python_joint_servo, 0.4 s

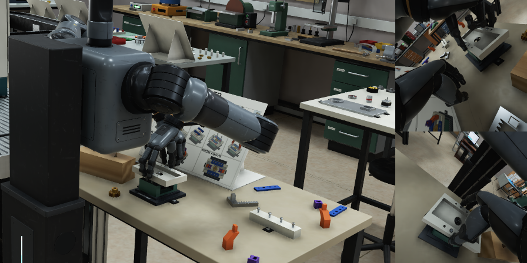R joints 57 33 -71 99 -80 96 75, 293 2 82, -1 0 -100, -100 0 1, 81, tips 17 -1 124, 28 96 125, 6 97 124, -14 42 56. L joints 77 73 -98 126 107 -32 -44, 420 96 52, 0 0 -100, 9 100 0, 19, tips 17 -29 123, 25 -64 125, 6 -64 125, -13 -41 67. Torso joints 701. Base. Camera -892 -1221 734, 71 64 -29, 69 -72 8
right.servo_j([0.992, 0.582, -1.241, 1.732, -1.392, 1.677, 1.310])
right.gripper.move(0.081)
right.move_thumb(0.017, -0.001, 0.124)
right.move_index(0.028, 0.096, 0.125)
right.move_middle(0.006, 0.097, 0.124)
right.move_ring(-0.014, 0.042, 0.056)
left.servo_j([1.350, 1.267, -1.714, 2.200, 1.860, -0.556, -0.769])
left.gripper.move(0.019)
left.move_thumb(0.017, -0.029, 0.123)
left.move_index(0.025, -0.064, 0.125)
left.move_middle(0.006, -0.064, 0.125)
left.move_ring(-0.013, -0.041, 0.067)
torso.move(0.701)
base.move(0.000, 0.000, 0.000)

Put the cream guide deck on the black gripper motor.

right.servo_j([0.983, 0.580, -1.252, 1.726, -1.403, 1.666, 1.301])
right.gripper.move(0.066)
right.move_thumb(0.018, 0.027, 0.124)
right.move_index(0.027, 0.082, 0.127)
right.move_middle(0.006, 0.083, 0.124)
right.move_ring(-0.013, 0.042, 0.056)
left.servo_j([1.350, 1.267, -1.714, 2.201, 1.859, -0.556, -0.768])
left.move_index(0.025, -0.065, 0.125)
